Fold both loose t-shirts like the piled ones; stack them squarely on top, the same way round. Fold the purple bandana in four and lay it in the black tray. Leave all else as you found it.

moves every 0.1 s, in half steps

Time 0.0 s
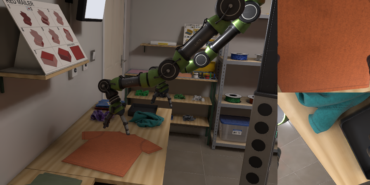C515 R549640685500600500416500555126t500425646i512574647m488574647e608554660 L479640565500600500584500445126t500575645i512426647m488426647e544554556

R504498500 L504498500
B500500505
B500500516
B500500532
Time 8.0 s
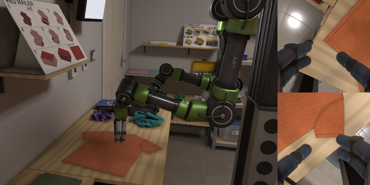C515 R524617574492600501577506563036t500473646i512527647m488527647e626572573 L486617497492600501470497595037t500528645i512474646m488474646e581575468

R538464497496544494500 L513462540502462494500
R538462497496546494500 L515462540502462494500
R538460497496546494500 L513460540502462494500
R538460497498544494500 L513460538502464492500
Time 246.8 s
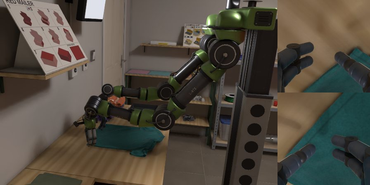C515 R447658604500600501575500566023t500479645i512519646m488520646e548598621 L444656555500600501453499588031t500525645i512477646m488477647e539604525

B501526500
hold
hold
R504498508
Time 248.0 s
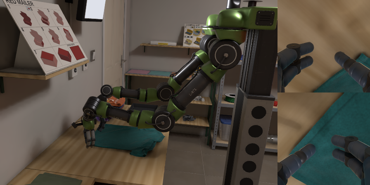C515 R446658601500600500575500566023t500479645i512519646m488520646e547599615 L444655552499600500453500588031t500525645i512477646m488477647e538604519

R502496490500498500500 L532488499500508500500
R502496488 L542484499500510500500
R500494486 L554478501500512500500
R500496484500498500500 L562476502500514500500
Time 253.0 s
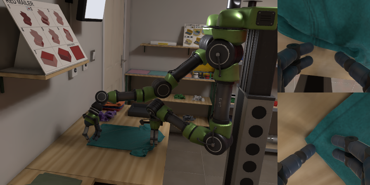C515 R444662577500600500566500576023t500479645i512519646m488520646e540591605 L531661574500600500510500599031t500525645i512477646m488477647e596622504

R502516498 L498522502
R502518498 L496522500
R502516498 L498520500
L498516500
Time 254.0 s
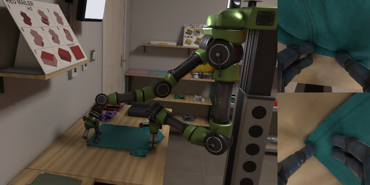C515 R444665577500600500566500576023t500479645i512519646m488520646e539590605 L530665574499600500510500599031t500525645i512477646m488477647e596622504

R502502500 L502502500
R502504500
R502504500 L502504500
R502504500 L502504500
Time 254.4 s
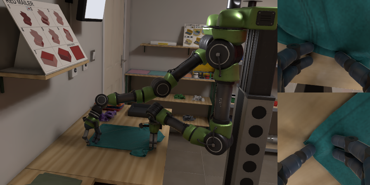C515 R444666577500600500566500575023t500479645i512519646m488520646e539589604 L530666574499600500510500599031t500525645i512477646m488477647e596622504

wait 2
Lt500499500
hold
Rt500499500
hold
Ri500501501
L504502500
L510502498t500500501
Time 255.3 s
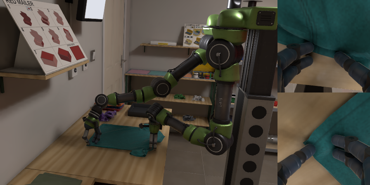C515 R444666577500600500566500575024t500479645i512520647m488520646e538589604 L530666574499600500510500599030t500524645i512477646m488477647e596622504

L514502498
Rm500500501 L518502496i500499501
L520502497
L522504497
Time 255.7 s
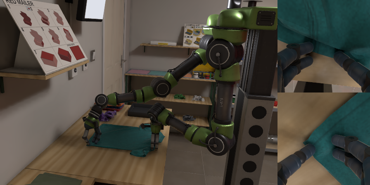C515 R444666577500600500566500575024t500479645i512520647m488520647e538589604 L533666573499600500510500599030t500524646i512476647m488477647e598621503

L522504497t500501500
R504502502 L522502497
L522502497500500498500
Ri500501500 L522502499i500500499
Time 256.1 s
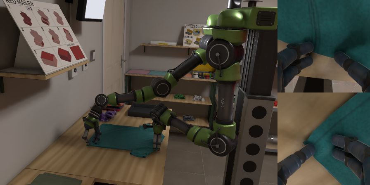C515 R444666577500600500566500575024t500479645i512520647m488520647e538589604 L535666573499600500510500599030t500524646i512477647m488477647e600621501

L522502499t500501500
L522502497
L520502497
Rm500501500 L514502498t500501500
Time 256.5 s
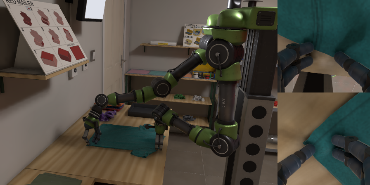C515 R444666577500600500566500575024t500479645i512520647m488520647e538589604 L538666572500600500510500600030t500524645i512477646m488477647e602621499

hold
hold
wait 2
L502494500
L500486498
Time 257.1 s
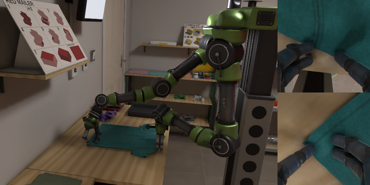C515 R444666577500600500566500575024t500479645i512520647m488520647e538589604 L539666572500600500510500600031t500524645i512477646m488477647e602621499

L494472494
L486462488
Rt500500501 L475460477
L461464469t500499500
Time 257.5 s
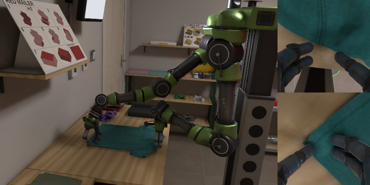C515 R444666577500600500566500575024t500479646i512520647m488520647e538589604 L536661570500600500510500599031t500525645i512477646m488477647e601621500

L451472461
L447480459500498500500
L445488457
R504502500t500500499 L443492458
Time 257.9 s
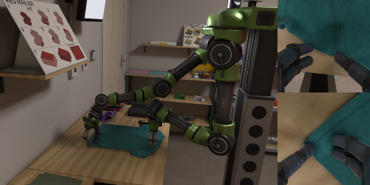C515 R444666577499600500566501575024t500479646i512520647m488520647e539589604 L528657563500600501509499600030t500524645i512477646m488477647e599621503

L441498458498498500500
L441504460498496500500
L443508464
L451512469
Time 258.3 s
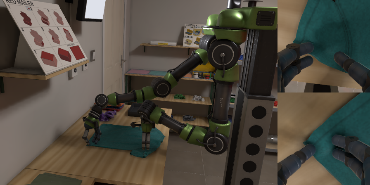C515 R444666577500600500566500575024t500479645i512520647m488520647e539589604 L518658557501600500508500600030t500524645i512477646m488477647e595622506

L461510477
L472510483
L482506492
hold
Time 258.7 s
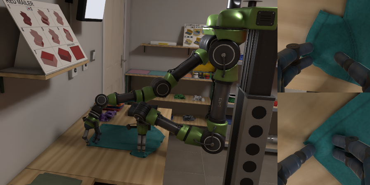C515 R444666577500600500566500575024t500479645i512520647m488520647e539589604 L514660555501600500508500600030t500524645i512477646m488477647e592622508

hold
hold
hold
L502510498500498502500
L504520498
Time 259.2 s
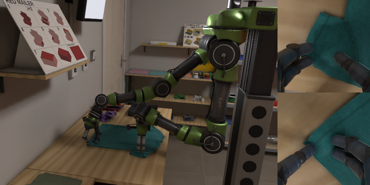C515 R444666577500600500566500575024t500479645i512520647m488520647e539589604 L513661554500600500507500600030t500524645i512477646m488477647e591622508

L504530496
L504532496
L504524498
hold
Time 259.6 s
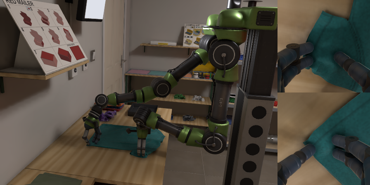C515 R444666577500600500566500575024t500479645i512520647m488520647e539589604 L514665554500600500507500600030t500524645i512477646m488477647e593622507

hold
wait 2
L502500500
L502502500
R504504500 L502504500
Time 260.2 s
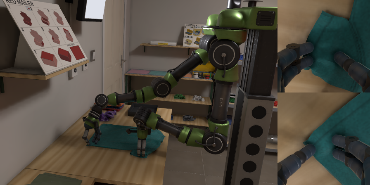C515 R444666577500600500566500575024t500479645i512520647m488520647e539589604 L514666554500600500507500600030t500524645i512477646m488477647e593622507

L502506500
L502506500
R504506502 L502508500
Lt500501500i500500501
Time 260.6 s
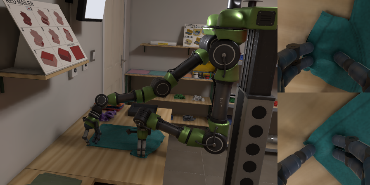C515 R444666577500600500566500575024t500479645i512520647m488520646e538589604 L514666554499600500507500600030t500524645i512477646m488477646e593622507

Rt500500501i500500501
hold
Lm500499500
hold
Lt500501501
Rt500499500
Rt500505500i500495500m500496500 Lt500497501i500504501m500503501
Rt500506500i500494500m500495500 Lt500495500i500505500m500504500
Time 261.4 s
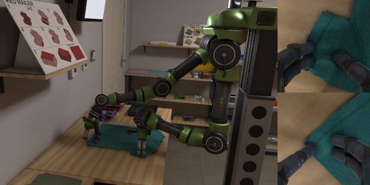C515 R444666577499600500566500575020t500481646i512518647m488519647e538589604 L514666554499600500507500600028t500523646i512478647m488478647e593622507

Ri500494500 L502506500t500495500i500505500m500505500
R504506500t500506500i500494500m500495500 Lt500494500i500505500m500505500
R504504500t500506500i500494500m500495500 L502504500t500495500i500505500m500505500
Rt500506500i500494500m500495500 Lt500495500i500505500m500505500
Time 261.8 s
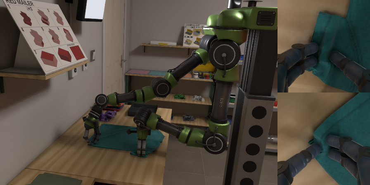C515 R444666577499600500566501575007t500488646i512512647m488513647e538589604 L514666554499600500507500600016t500517646i512484646m488484646e593622507

R504506500t500506500i500494500m500495500 Lt500495500i500505500m500505500
Rt500506500i500494500m500495500 Lt500495500i500505500m500505500
Rt500506500i500494500m500495500 Lt500495500i500504500m500504500
Rt500506500i500494500m500495500 L502506498t500495500i500504500m500505500
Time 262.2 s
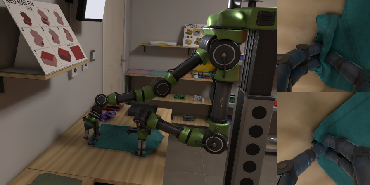C515 R444666577499600500566501575000t500493646i512507648m488509647e538589604 L514666554499600500507500600005t500511645i512489646m488489646e593622507

Rt500502499i500493499m500494500 Lt500495500i500504500m500505500
Ri500497499m500494500 Lt500495500i500504500m500505500
R504506502m500493499 Lt500495500i500505500m500505500
R504506500t500508497i500494497m500495497 L502504500t500500499i500505500m500505500
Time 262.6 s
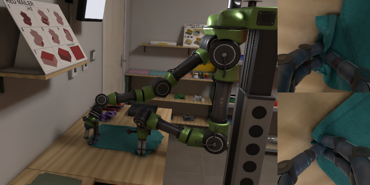C515 R444666577499600500566501575000t500492647i512505648m488506648e538589604 L514666554499600500507500600000t500508646i512492647m488493647e593622507

Rt500516492i500487494m500490494 Li500506500m500506500
Rt500523487i500482491m500484491 Lt500500499i500507499m500506499
Rt500525486i500480490m500482491 L502506500i500502499m500502499
Rt500524486i500481490 Lt500489496i500507497m500507497
Lt500481491i500513493m500513493
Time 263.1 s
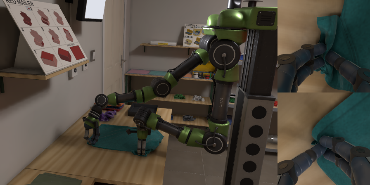C515 R444666577499600500566501575000t500494646i512503647m488506647e538589604 L514666554499600500507500600000t500510646i512495647m488496647e593622507

L502504500t500476488i500517491m500517491
R504506502 Lt500478488
hold
L502504500t500478488
hold
hold
hold
hold
hold
hold
hold
hold
hold
hold
hold
hold
hold
hold
hold
Ri500483491
hold
hold
hold
hold
hold
hold
hold
Rt500523487
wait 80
R504502502 L502498500
R504498502498498500500 L504490502498500500500
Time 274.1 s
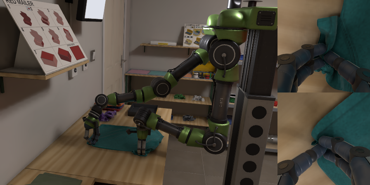C515 R444666577499600500566501575000t500495645i512502646m488506647e538589604 L514666554499600500507500600000t500509645i512495646m488497646e593622507

R504490502494498500500 L504478504496500500500
R504484504492498500500 L506466510494500500500
R504478506490500502500 L508456516492500502500
R504474506486500502500 L507450524490500502500
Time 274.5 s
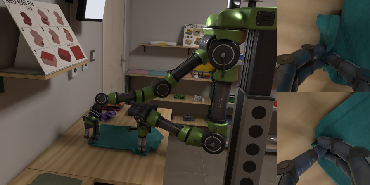C515 R444665577499600496565503576000t500496645i512500646m488506647e539591606 L514662555500600497507503600000t500508645i512495646m488497646e592622507

R504474508484500502500 L509450530488500502500
R502476512482500504500 L509452538486500502500
R504480514480500503500t500518489 L511458544486500502500
R504482516480500503500 L511464550486500502500
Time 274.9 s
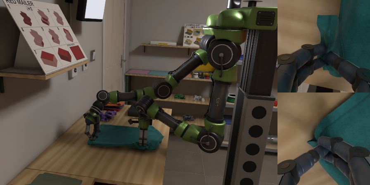C515 R444661578498599487565511575000t500499644i512500646m488502646e541593609 L515655560498600490507510599000t500508645i512495646m488497646e588622509

R504484518478500503500 L513472554486500502500
R505488520478500503500 L514480556486500502500
R505490520478500503500 L514486558486500502500
R505490520478500503500 L512490560486500504500
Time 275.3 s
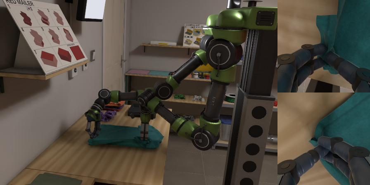C515 R444659581496597476565521573000t500499644i512500646m488502646e543595613 L517651569498598482507518598000t500508645i512495646m488497646e584621513

R505494520478500503500 L512494562486500504500
R505496522478500503500 L512500562486500504500
R505500522478500503500 L512508558488500502500
R505504522480500503500 L510516556488500502500
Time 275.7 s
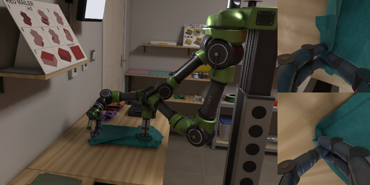C515 R445658584495593464564531570000t500499644i512500646m488502646e544597616 L519651578496597475506526596000t500508645i512495646m488496646e579620519

R505506520480500501500 L511524552490500502500
R506508518482500502500 L511530550492500502500
R504508516484500502500 L509532544494500502500
R504510514486500504500 L507532538496500502500
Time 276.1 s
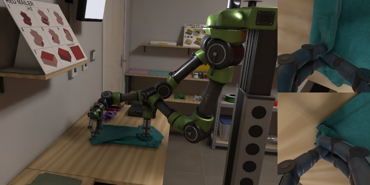C515 R445660587494589455564538567000t500499644i512500646m488502646e544596620 L520655586495595469506531595000t500508645i512495646m488496646e577619524

R504508510 L507528528
R504508508494500502500t500501499i500500499m500499499 L505522520498500500500
hold
Rt500505498i500496498m500496498 L502506504500500500500
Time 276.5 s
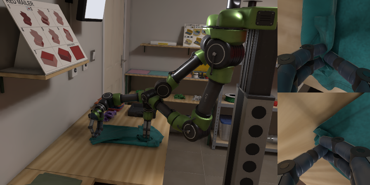C515 R445661588493587451563542565000t500497644i512502646m488504646e543596621 L521659590495594468506533594000t500508645i512495646m488496646e576619526

Rt500512493i500490495m500490495
Rt500508496i500493497m500493497
Rt500501499i500499499m500498499
Rt500498500i500501500m500501500
Rt500499500
Rm500499500
R504498498m500499500
L502498498
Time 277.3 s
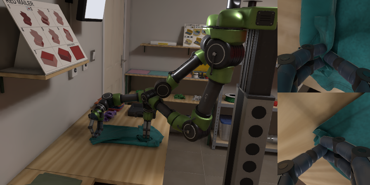C515 R445661588493587451563542565000t500496644i512503646m488504646e543595621 L520659590495595468506532594000t500508645i512495646m488496646e576619526

R504498496
hold
hold
hold
Rt500499500i500501500
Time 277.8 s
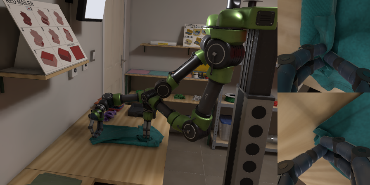C515 R445661588493587451563542565000t500496644i512503646m488504646e544596621 L520659590495595468506532594000t500508645i512495646m488496646e576619526

Rt500495501i500505501m500504500
Rt500487501i500513501m500511500
Rt500482501i500515501m500514500
Ri500514501m500513501
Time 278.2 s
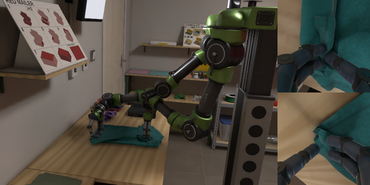C515 R445661588493587451563542565016t500482645i512515647m488515646e544596621 L520659590495595468506532594000t500508645i512495646m488496646e576619526

hold
Ri500504500
hold
Rt500501501
hold
Rt500501500i500499500
Rt500501500
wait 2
R504492506 L502500498
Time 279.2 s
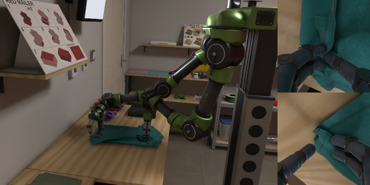C515 R445661588493587451563542565024t500479646i512520647m488520647e544596621 L520659590495595468506532594000t500508645i512495646m488496646e576619526

R504486512502502500500
R507478522506502500500
R509470532510502498500
R511468544514500498500 L502500500498500502500
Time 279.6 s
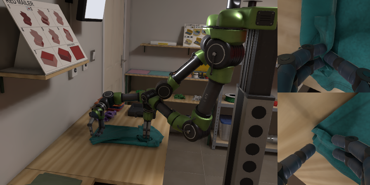C515 R446659591493588453564540565024t500479646i512520647m488520647e546598622 L521659590495595468506532594000t500508645i512495646m488496646e576619526

R513468554518500498500
R514472560520498497500 L502502500496500502500
R516472564522498497500
R516476566522498497500 L502502500494500500500
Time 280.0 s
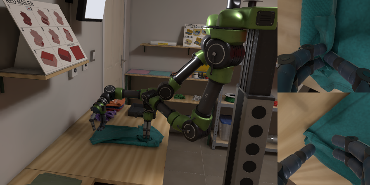C515 R448654600494592462564533569024t500479646i512520647m488520647e548599624 L521660590494594466505534594000t500508645i512495646m488496646e576619527

R516480566524498497500 L502502500494500500500
R516484566524496497500 L502502500492500502500
R516488568524496497500 L502500500492502502500
R516492568522496499500 L502500502492502502500
